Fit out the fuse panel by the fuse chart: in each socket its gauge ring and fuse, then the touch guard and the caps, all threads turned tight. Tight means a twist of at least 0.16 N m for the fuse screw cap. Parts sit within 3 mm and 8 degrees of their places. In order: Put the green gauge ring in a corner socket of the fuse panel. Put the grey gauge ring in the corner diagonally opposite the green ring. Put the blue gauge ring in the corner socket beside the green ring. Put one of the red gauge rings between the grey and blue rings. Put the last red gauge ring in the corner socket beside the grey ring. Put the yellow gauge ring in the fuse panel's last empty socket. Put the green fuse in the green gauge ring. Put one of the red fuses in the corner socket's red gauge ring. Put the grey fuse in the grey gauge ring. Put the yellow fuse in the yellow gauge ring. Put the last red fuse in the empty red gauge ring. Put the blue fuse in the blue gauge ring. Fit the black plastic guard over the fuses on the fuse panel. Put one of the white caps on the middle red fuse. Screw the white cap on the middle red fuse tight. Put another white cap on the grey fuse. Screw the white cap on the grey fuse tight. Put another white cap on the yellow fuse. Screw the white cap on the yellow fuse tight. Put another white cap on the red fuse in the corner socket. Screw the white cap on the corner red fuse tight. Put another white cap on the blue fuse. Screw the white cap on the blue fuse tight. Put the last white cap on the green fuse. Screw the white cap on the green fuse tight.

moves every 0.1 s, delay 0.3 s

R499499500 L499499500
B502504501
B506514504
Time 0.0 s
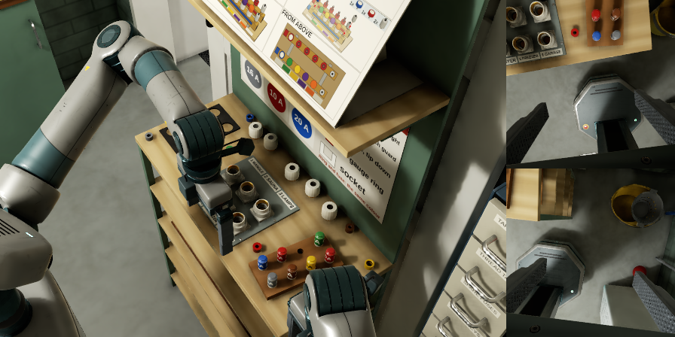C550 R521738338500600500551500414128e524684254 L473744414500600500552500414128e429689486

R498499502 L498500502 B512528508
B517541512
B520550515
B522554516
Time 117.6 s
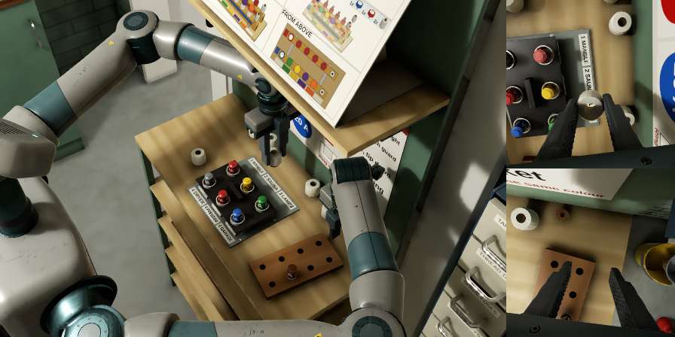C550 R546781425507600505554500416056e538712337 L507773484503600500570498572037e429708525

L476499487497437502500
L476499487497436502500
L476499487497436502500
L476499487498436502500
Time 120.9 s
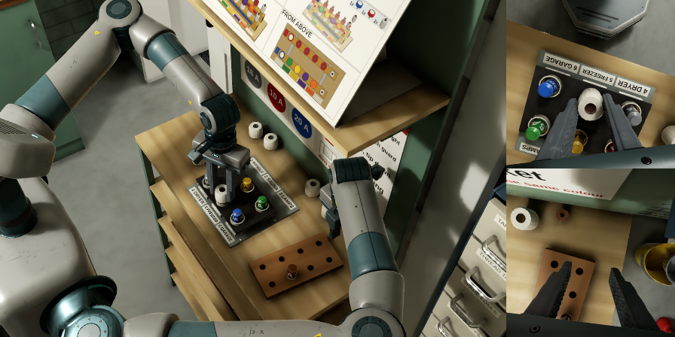C550 R546781425507600505554500416056e538712337 L476786467497600496426500567037e421705530

L499501501500571500500e507509497
L499501501500571500500
L499501501500570500500
L499501501500570500500e503507499
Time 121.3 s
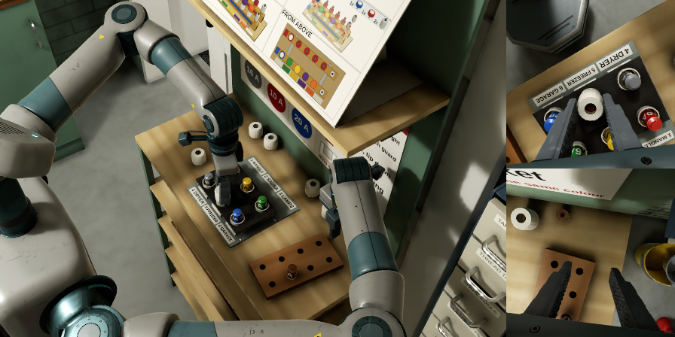C550 R546781425507600505554500416056e538712337 L476786467495600500500500600037e423708529

L499501501500571500500
L499501501500571500500
L499501501500571500500
L499501501500571500500e497506503
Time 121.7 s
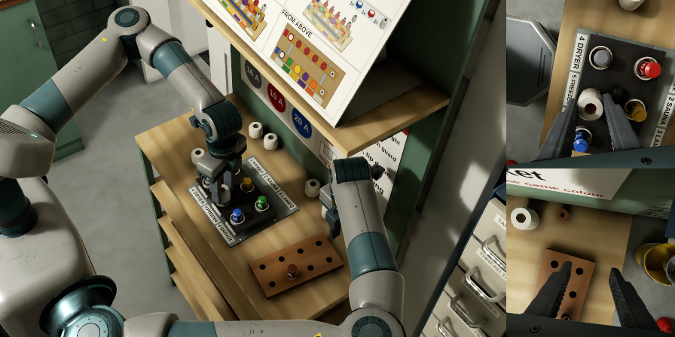C550 R546781425507600505554500416056e538712337 L476786467496600503567500575037e424709529

L499501500500571499500
L499502500500570499500
L499502500500570500500
L499501500500571500500e494507505
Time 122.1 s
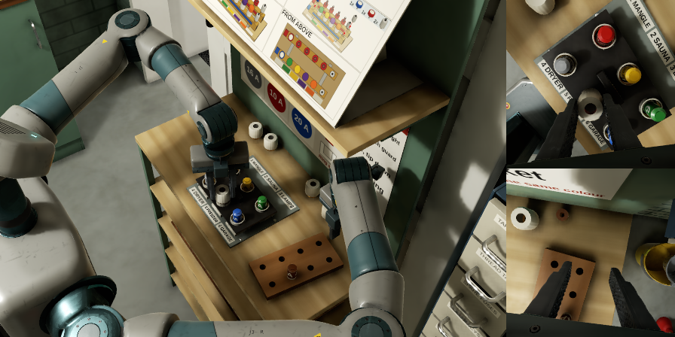C550 R546781425507600505554500416056e538712337 L476786467500600505600500500037e424712529

L499502500500571500500
L499502500500570500500
L499502500500566500500
L499501500500548499500
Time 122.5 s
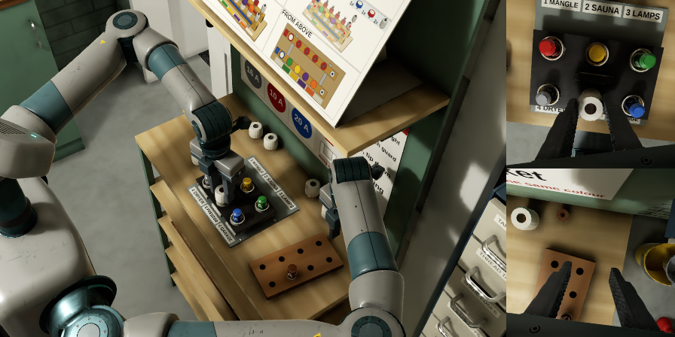C550 R546781425507600505554500416056e538713337 L476786467504600503560500420037e421714531

L499501500500526499500
hold
hold
L499501500500501500500
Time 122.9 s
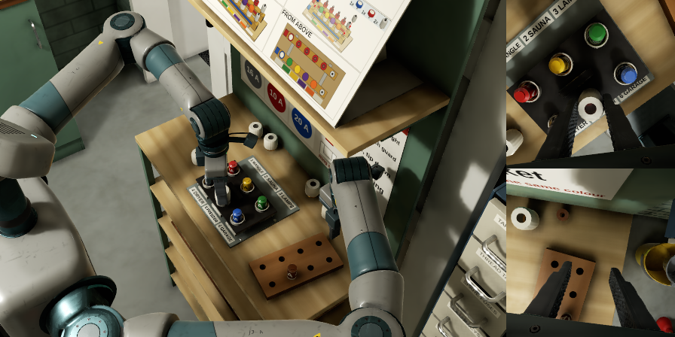C550 R546781425507600505554500416056e538713337 L476786467505600499495500400037e420716533

hold
hold
hold
L499501500500500500510
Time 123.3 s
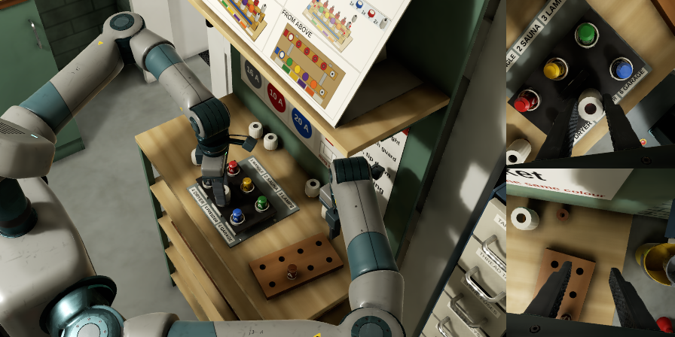C550 R546781425507600505554500416056e538712337 L476786466505600499490500400037e419716533

hold
L499501500
hold
L498499500500489500500
L498498500499468500500e501497499
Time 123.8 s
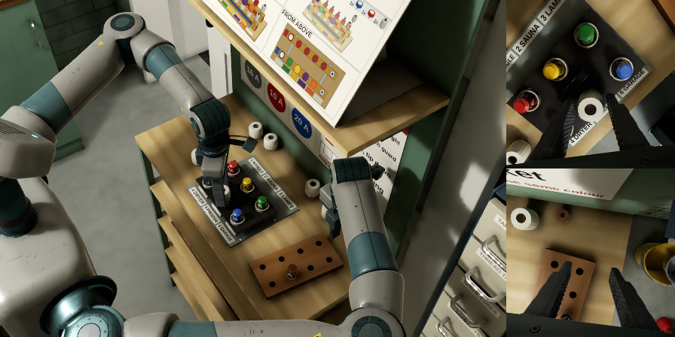C550 R546781425507600505554500416056e538713337 L477787466505600499490500400047e420717533

L499498500498447501500
L499498500497435501500e500495500
L499498500496431501500
L499498500497430500500
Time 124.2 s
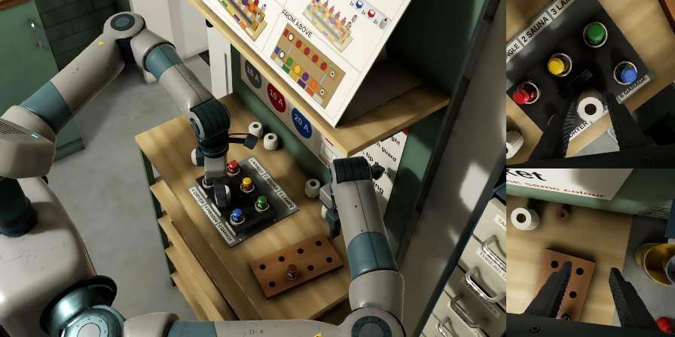C550 R546781425507600505554500416056e538712337 L476787467505600500520499402047e420716532

L499498500497430500500e500494499
L498498500497430501500
L498498500497430501500
L499498500497430501500
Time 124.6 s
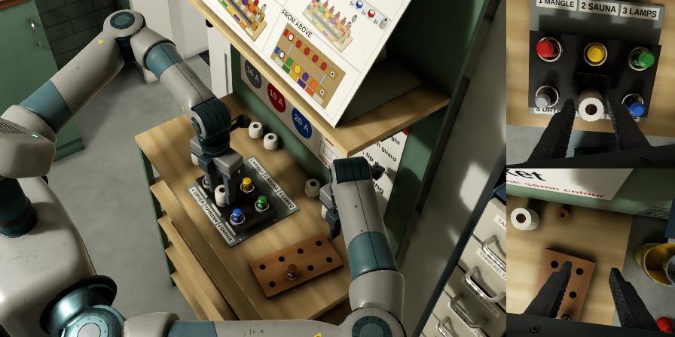C550 R546781425507600505554500416056e538712337 L476786467504600500586496448047e420714532

L499499500498430500500e501496499
L499499500498430500500
L499499499498430501500e501494499
L499499499498430501500
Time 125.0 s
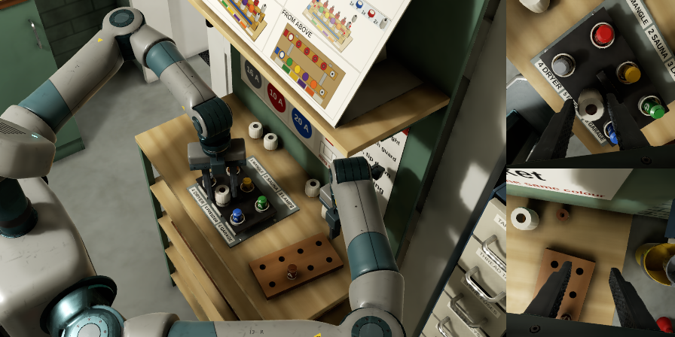C550 R546781425507600505554500416056e538712337 L476786467503600500598497519047e420712532

L499499500498430501500
L499499500499430500500e501493498
L499499500499430500500
L498499500499430500500
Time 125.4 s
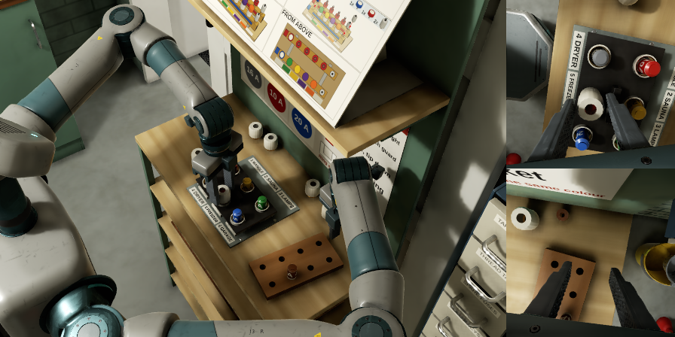C550 R546781425507600505554500416056e538712337 L476786467502600500543499590047e420710531

L498500500499430501500e501493498
L499499500499430501500
L499499500499430501500
L499499500499430500500
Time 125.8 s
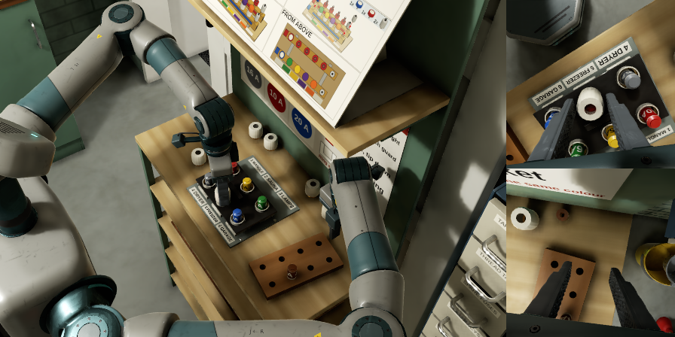C550 R546781425507600505554500416056e538712337 L476786467501600500462501593047e420707531

L498499500500430500500e501491497
L499499500500430500500
L499499499500440501500
L499499500500462501500
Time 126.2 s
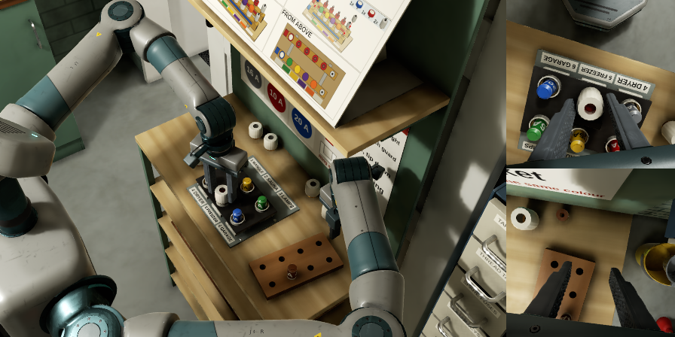C550 R546781425507600505554500416056e538712337 L476786467501600500410501544047e421705530

hold
hold
hold
hold
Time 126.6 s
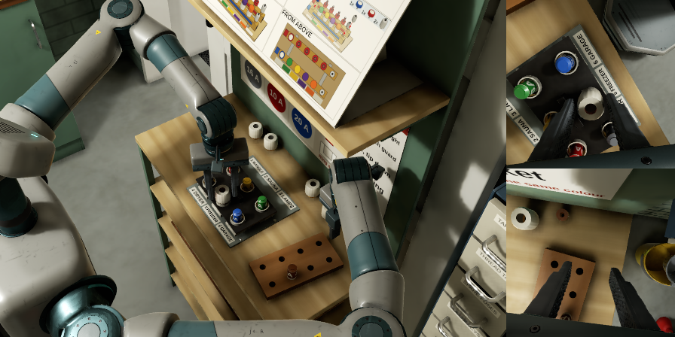C550 R546781425507600505554500416056e538712337 L476786467500600500402500482047e421702529

L499500499500500499460
L499500499500500499460
L499500500500500500490
L499500500500500500490
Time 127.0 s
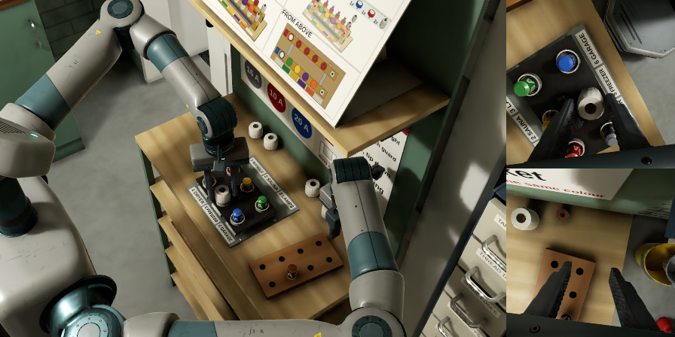C550 R546781425507600505554500416056e538712337 L476786467500600500402500481036e421702529

L499500500500510500490
L499500500500532500500
L499500500500553500500e500507502
L498500500500565500500
L498500500500570500500
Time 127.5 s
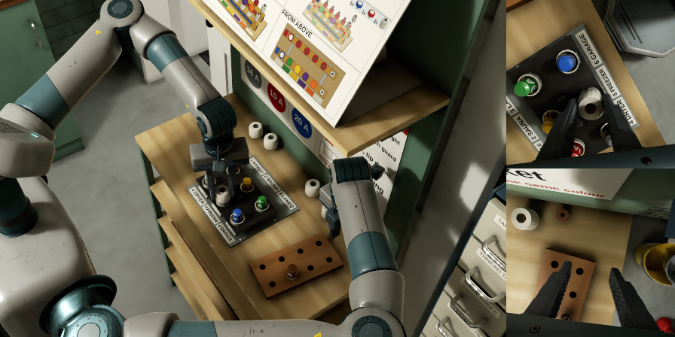C550 R546781425507600505554500416056e538712337 L476786467500600500401500483036e421702529

L498500500500570500500
L498500500500570500500e501509501
L498500500500570500500
L498500500500570500500
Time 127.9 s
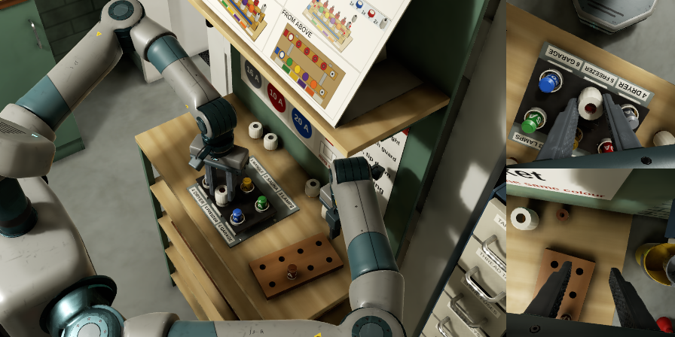C550 R546781425507600505554500416056e538712337 L476786467500600500419500558036e421706530

L498500500500570500500
L498500500500570500500
L498500500500570500500e501509501
L498500500500571500500
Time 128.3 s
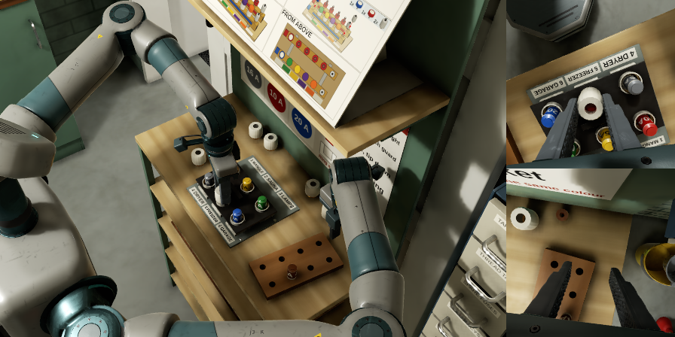C550 R546781425507600505554500416056e538712337 L476786467500600500478500597036e421708530

L498500500500571500500
L498500501500570500500
L498500501500570500500e501507500
L498500501501570500500
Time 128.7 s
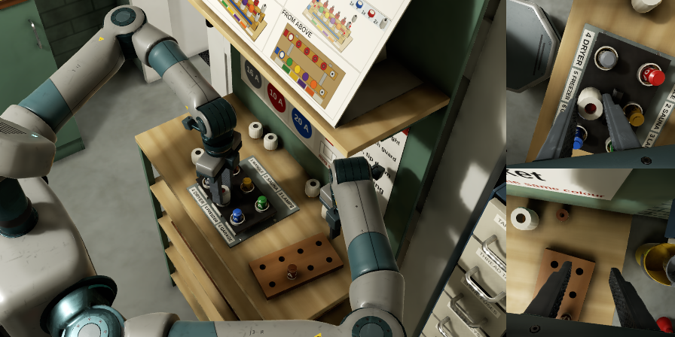C550 R546781425507600505554500416056e538712337 L476786466500600500557500582036e421711531

L498500501501570500500
L499500501501570500500
L499500501501570500500
L499500501501570500500e501507501
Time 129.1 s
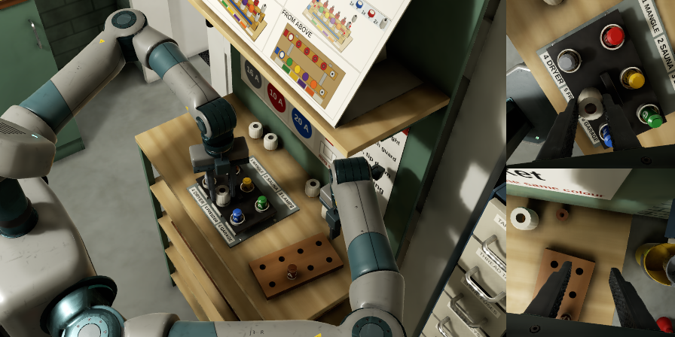C550 R546781425507600505554500416056e538713337 L476786466500600500600500502036e421714531

L499500501500570500500
L499500501500570500500
L499500501500570500500e501506500
L499500501500560500500
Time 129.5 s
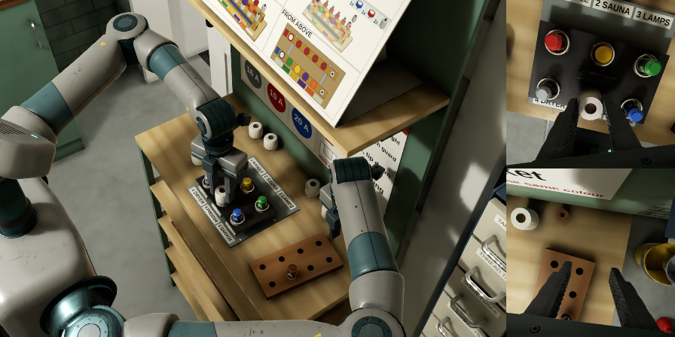C550 R546781425507600505554500416056e538712337 L476786466500600500576500435036e421716531

L499500500500538500500
hold
L499500500500505499500
hold
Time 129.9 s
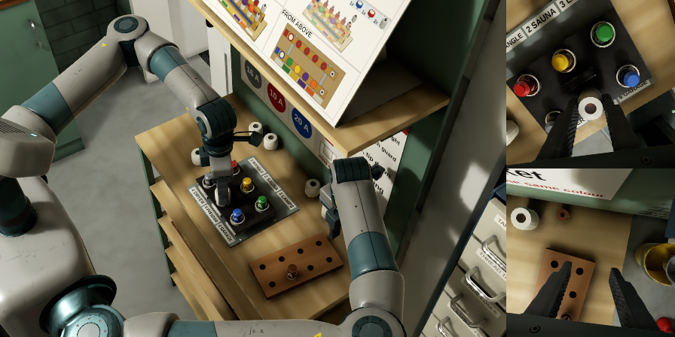C550 R546781425507600505554500416056e538712337 L476786467500600500499500400036e422718532

hold
L499500500500500500511
hold
hold
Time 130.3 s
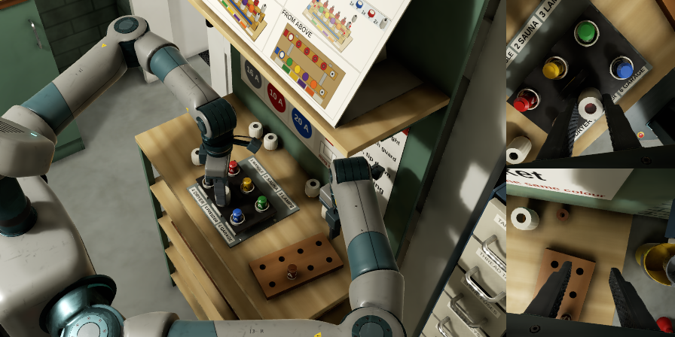C550 R546781425507600505554500416056e538712337 L476787467500600500490500400036e422718532

hold
L499499500500498499500
L499498500500479499500
L499498500500457500500e500495499
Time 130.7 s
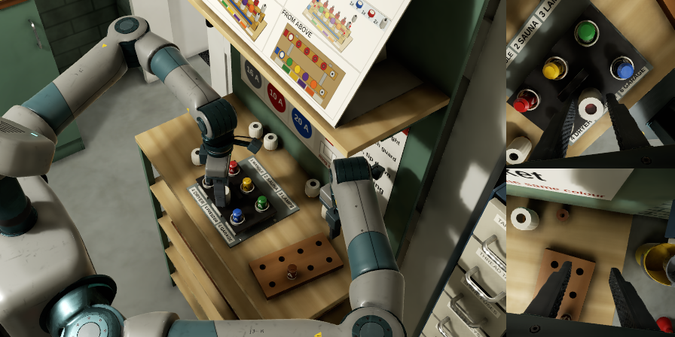C550 R546781425507600505554500416056e538712337 L476787467500600500490500400047e422718532

L499498500500439500500
L499499500500432500500
L498498500500430500500
L498499500500430500500
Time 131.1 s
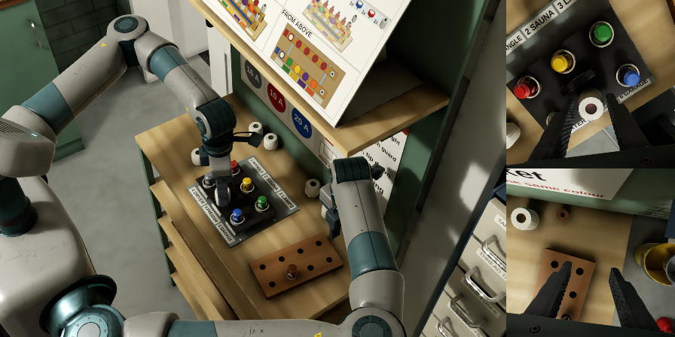C550 R546781425507600505554500416056e538713337 L476787467500600500530500405047e422717531

L498498500500430500500e500492499
L499499500500430500500
L499498499500430499500
L499499499500430499500
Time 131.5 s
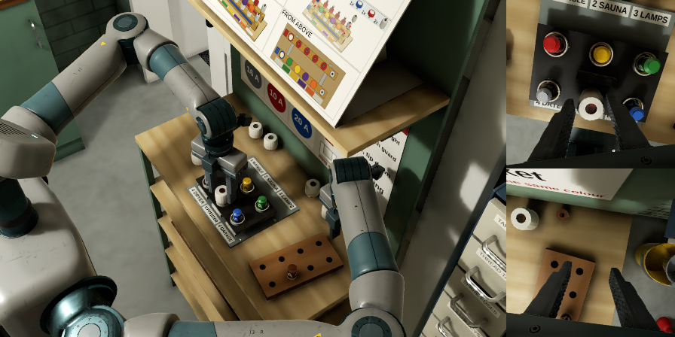C550 R546781425507600505554500416056e538713337 L476786467500600500591500458047e422715531

L499499500500430499500e499494500
L499499500499430500500
L499499500499430500500
L499500500500430500500
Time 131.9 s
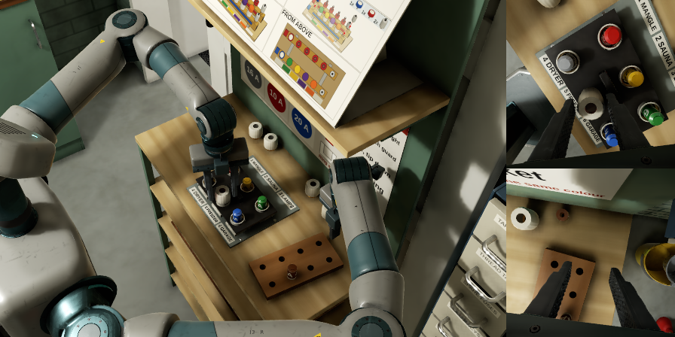C550 R546781425507600505554500416056e538712337 L476786467500600501592500539047e422712531

L499500500500430500500e500493499
L499499500500430500500
L499498500500430499500
L498499500500430499500
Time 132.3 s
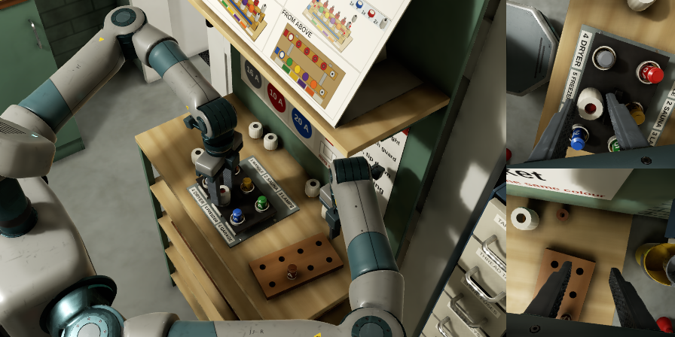C550 R546781425507600505554500416056e538712337 L476786467500600500533500594047e421710531

L498500500500430500500e500492498
L498499500500430500500
L499499500500430500500
L499499500500430500500
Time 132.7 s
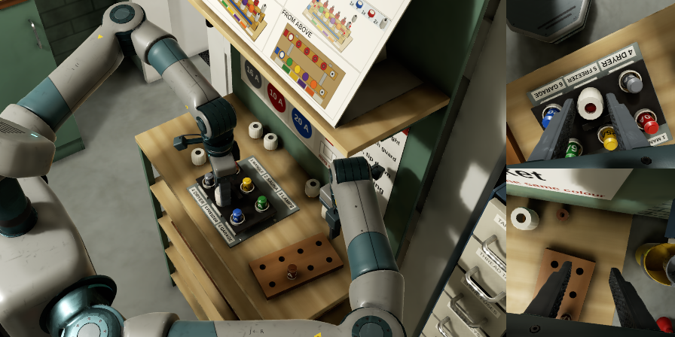C550 R546781425507600505554500416056e538712337 L476786467500600500462500593047e421708530

L499499500500430500500e501491497
L499499500500432500500
L499499500500451500500
L499499499500473500500
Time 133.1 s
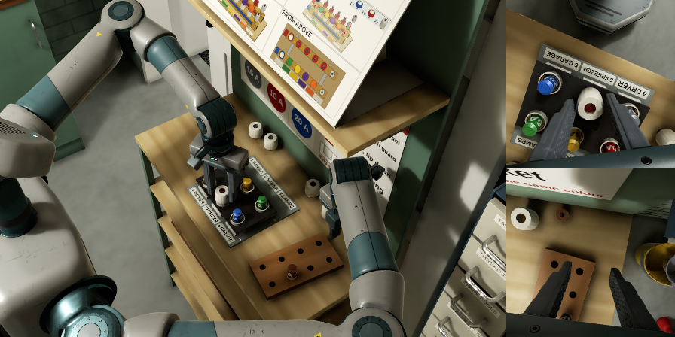C550 R546781425507600505554500416056e538712337 L476786467500600500406500534047e421705530

hold
hold
hold
hold
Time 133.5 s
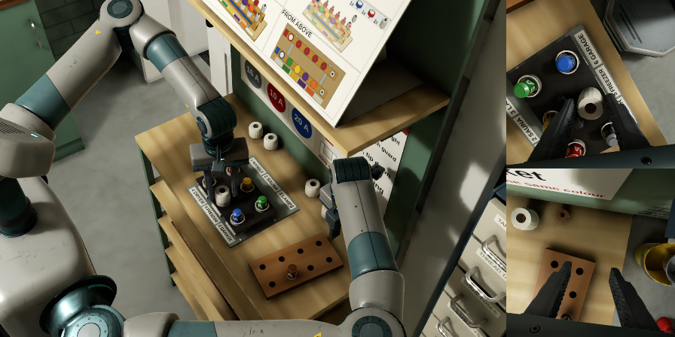C550 R546781425507600505554500416056e538712337 L476786467500600500402500481047e421702529

L498499500500500500460
L498499500500500500460
L498499500500500500463
hold
L498499500500511500500
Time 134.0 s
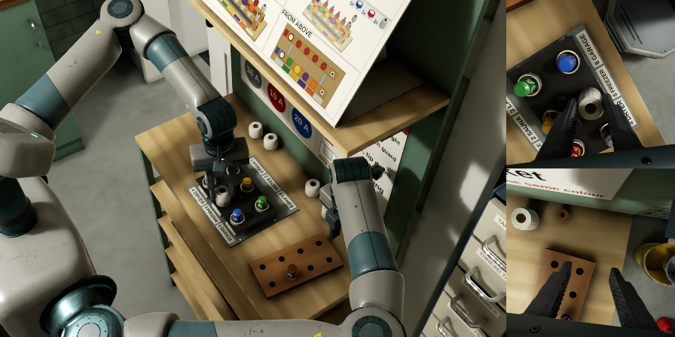C550 R546781425507600505554500416056e538712337 L476786467500600500402500480037e421702529

L498500500500532500500
L499500500500553500500
L499500500500565500500e500510503
L499500500500569500500
L499500500500570500500
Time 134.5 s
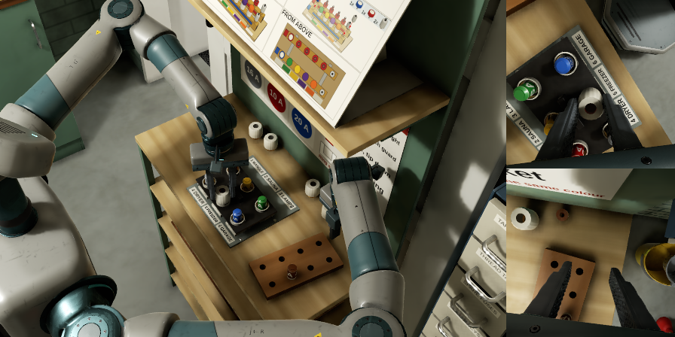C550 R546781425507600505554500416056e538712337 L476786467500600500400500501037e421704529

L499500500500570500500
L499500500500570500500e500508502
L499500500500570500500
L499500500500570500500
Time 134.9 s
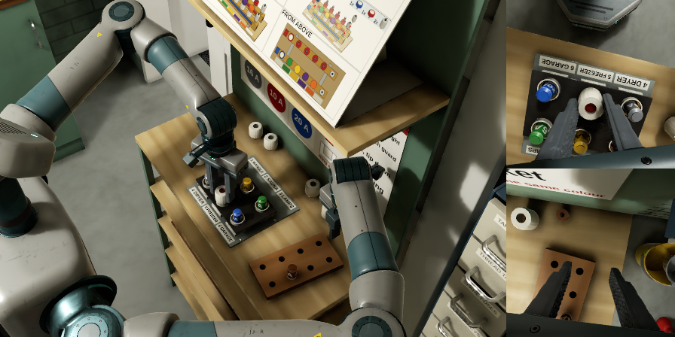C550 R546781425507600505554500416056e538712337 L476786467500600500425500566037e421706530

L499500500500570500500
L499500500500570500500
L499500500500571500500e500508502
L499500500500571500500
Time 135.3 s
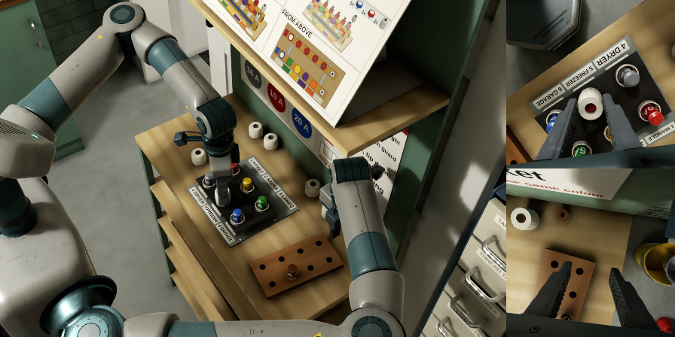C550 R546781425507600505554500416056e538712337 L476786467500600500509500600037e421709530

L499500500500570500500
L499500500500570500500
L499500500500570500500e501507500
L499500500500570500500
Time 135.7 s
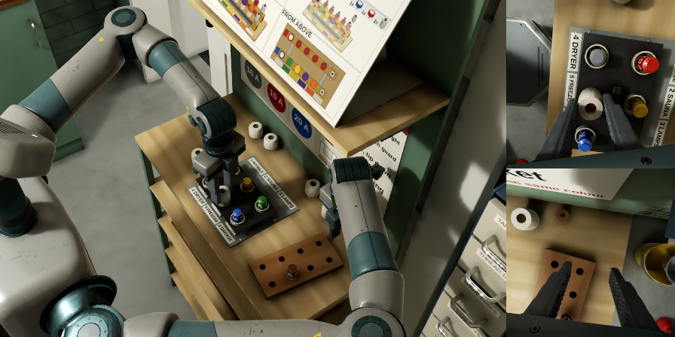C550 R546781425507600505554500416056e538712337 L476786467500600500580500560037e421712531

L499500500500570500500
L499500500500570500500
L498500500500570500500e501506500
L498500500500570500500
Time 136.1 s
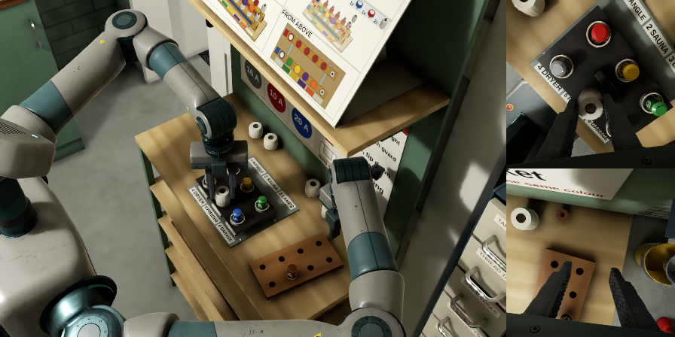C550 R546781425507600505554500416056e538713337 L476786467500600500598500482037e421714531

L498500500500571500500
L499500500500571500500
L499500500500560500500
L499500500500538500500e501503500
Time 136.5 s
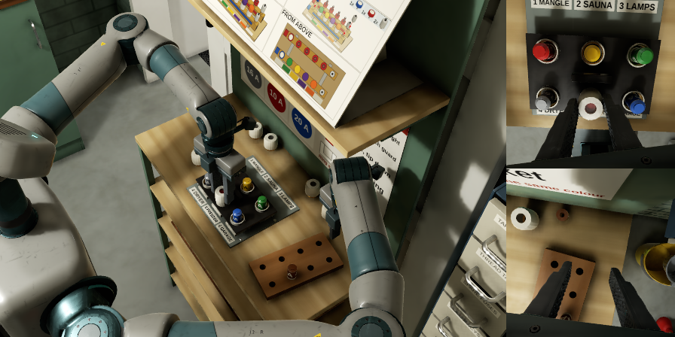C550 R546781425507600505554500416056e538713337 L476787467500600500553500415037e422716531

hold
hold
hold
hold
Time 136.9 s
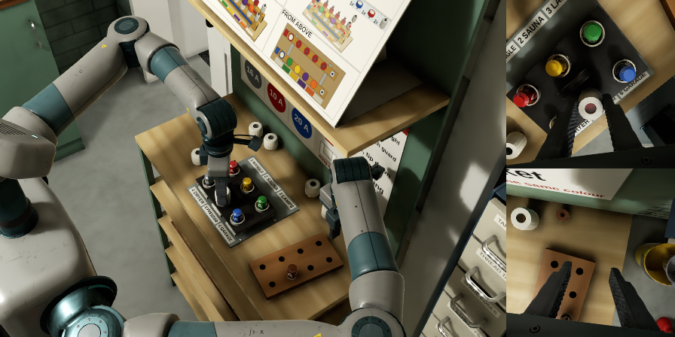C550 R546781425507600505554500416056e538713337 L476787467500600500494500400037e422718531

L498500500500500500510
hold
hold
L499499500
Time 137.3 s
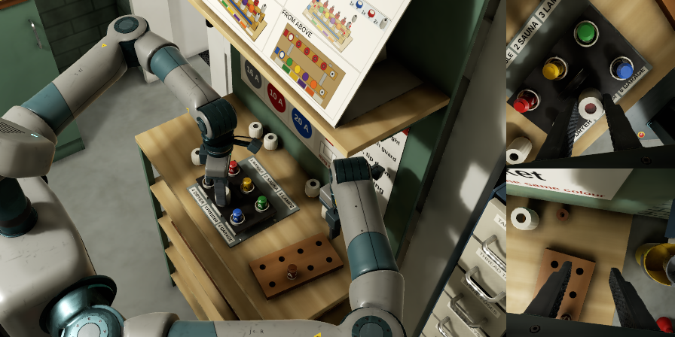C550 R546781425507600505554500416056e538712337 L476787467500600500490500400037e422718531

L499498500500497499500
L499498500500479499500
L499498500500457500500
L499499500500440500500
L499499500500433500500e501493498
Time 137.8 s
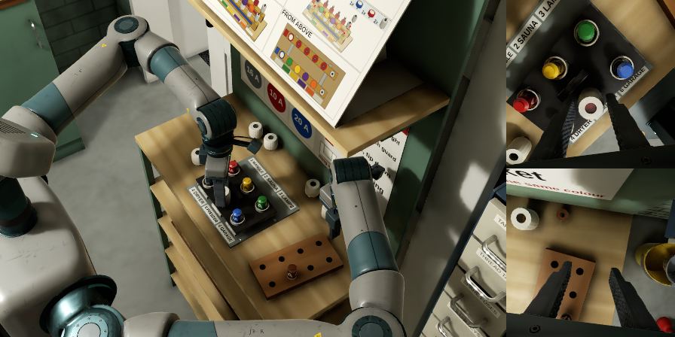C550 R546781425507600505554500416056e538712337 L476787467500600500491500400047e422718532

L499498500500431500500
L499498500500430500500
L499498500500430500500
L499498499500430500500
